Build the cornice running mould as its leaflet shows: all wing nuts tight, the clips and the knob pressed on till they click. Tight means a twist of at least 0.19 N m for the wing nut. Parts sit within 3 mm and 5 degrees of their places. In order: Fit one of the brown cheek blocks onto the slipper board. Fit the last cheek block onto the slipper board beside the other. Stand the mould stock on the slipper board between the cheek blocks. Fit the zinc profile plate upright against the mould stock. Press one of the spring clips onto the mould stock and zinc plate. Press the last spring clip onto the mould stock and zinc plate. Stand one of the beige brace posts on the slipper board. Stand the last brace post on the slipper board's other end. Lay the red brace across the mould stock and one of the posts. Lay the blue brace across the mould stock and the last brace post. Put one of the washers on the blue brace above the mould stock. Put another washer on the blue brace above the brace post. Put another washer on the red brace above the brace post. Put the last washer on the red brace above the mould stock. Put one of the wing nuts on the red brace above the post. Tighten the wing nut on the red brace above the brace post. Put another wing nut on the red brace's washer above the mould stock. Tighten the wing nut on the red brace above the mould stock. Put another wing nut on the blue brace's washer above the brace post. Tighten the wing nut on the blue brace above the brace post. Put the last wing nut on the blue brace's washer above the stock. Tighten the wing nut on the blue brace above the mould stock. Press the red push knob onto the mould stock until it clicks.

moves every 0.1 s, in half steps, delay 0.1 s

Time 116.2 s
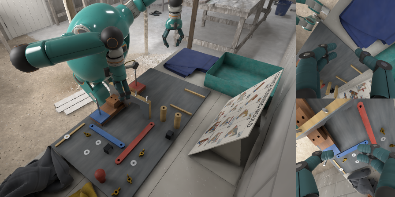C542 R469622392500600500546500411064t500460639i512541641m488541640e396579389 L532624503500600500600500509040t500530646i512472647m488472647e538553576

Rt500464511i500537510m500537510
hold
Rt500483499m500513500
Ri500504500
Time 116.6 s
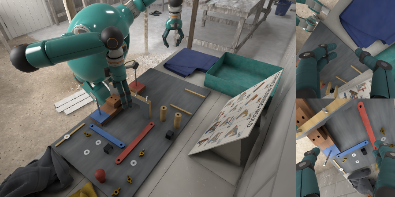C542 R469622392500600500546500411126t500427646i512573647m488574647e396579389 L532624503500600500600500509040t500530646i512472647m488472647e538553576

Ri500501500m500501500
hold
B500497499
B500493498
B500488496
